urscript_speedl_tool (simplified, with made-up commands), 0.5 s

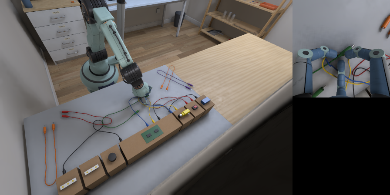R 29 627 512, 27 93 23, 92 -18 -35, 19, tips 0 -18 131, 15 9 131, -15 9 131. Base. Camera 636, 5 78 63, 100 -6 0

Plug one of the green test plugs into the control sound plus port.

speedl(in_tool([-0.001, 0.000, 0.010, 0.00, 0.00, 0.00]), a=5)
rq_move(213)
set_thumb([0.000, -0.002, 0.002])
set_index([0.000, 0.000, 0.000])
set_middle([0.000, 0.000, 0.000])
set_base([0.000, 0.000, 0.000])
